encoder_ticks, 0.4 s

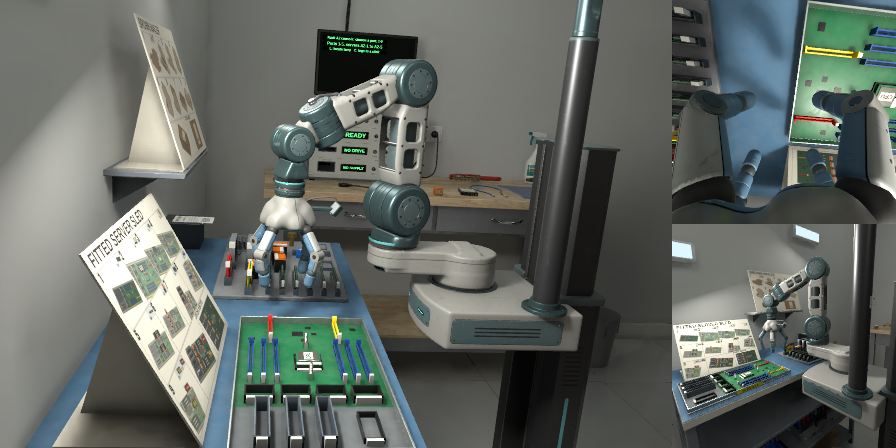R joints 2 -26 -8 131 1 56 -28, 466 96 111, 1 0 -100, 63 77 1, 101, tips 0 -60 158, 61 0 158, 0 60 158, -62 0 158. Torso joints 574. Base. Camera 513 1277 486, -12 -97 -22, -99 11 7
2074,1754,1959,3544,2054,2682,1733,101,0,-60,158,61,0,158,0,60,158,-62,0,158,574,0,0,2048

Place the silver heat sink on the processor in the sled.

2202,1854,1984,3518,2060,2686,1766,91,0,-54,158,54,0,158,0,53,158,-54,0,158,574,0,0,2048
